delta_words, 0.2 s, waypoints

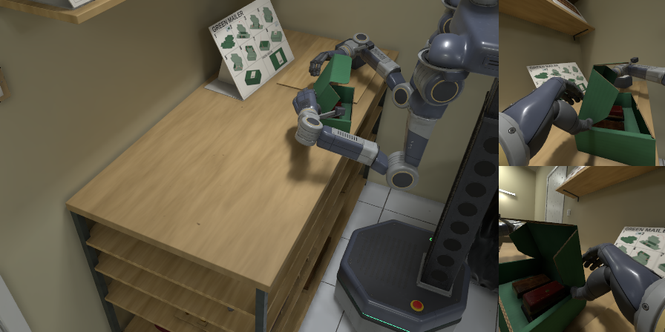R 279 837 1540, -37 63 -68, -79 -60 -13, 51, tips 14 13 124, 21 79 126, 4 79 125, -12 79 122, -28 82 109. L 227 825 1325, 36 62 70, 32 62 -71, 44, tips 15 -16 124, 21 -74 125, 4 -77 125, -13 -78 122, -28 -80 109. Base. Camera 1762, 0 64 77, 100 0 0

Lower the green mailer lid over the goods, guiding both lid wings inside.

R right 22 up 68 away 20 tipaway 4 cw 7 tipright 8 open 2t500500500i500500500m500500500r500500500l500500500 L away 2 tipaway 0 close 1t500499500i500503500m499500500r500500500l500500500 B500499500
